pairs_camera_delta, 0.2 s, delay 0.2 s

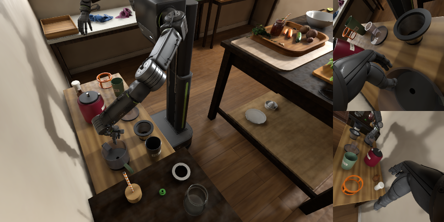R -527 -536 1209, -1 78 63, -7 62 -78, 81, tips 13 -10 103, 18 89 104, 3 90 105, -11 90 102, -24 88 86. L -260 150 934, 0 84 55, 1 55 -84, 30, tips 13 -18 104, 20 -61 105, 5 -60 105, -8 -34 56, -18 -33 50. Base. Camera 887, 0 -68 -73

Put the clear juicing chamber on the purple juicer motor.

R: position x=+0 y=+0 z=+0 thumb thumb_x=+0 thumb_y=+0 thumb_z=+0 index index_x=+0 index_y=+0 index_z=+0 ring ring_x=+0 ring_y=+0 ring_z=+0 little little_x=+0 little_y=+0 little_z=+0 | L: position x=+0 y=+17 z=+18 rotation rx=-0.4 ry=+0.1 rz=-0.1 grip=+1 thumb thumb_x=+0 thumb_y=+0 thumb_z=+0 index index_x=+0 index_y=+0 index_z=+0 middle middle_x=+0 middle_y=+0 middle_z=+0 ring ring_x=+0 ring_y=+0 ring_z=+0 little little_x=+0 little_y=+0 little_z=+0 | base forward=+0 left=+0 turn_left=+0.0
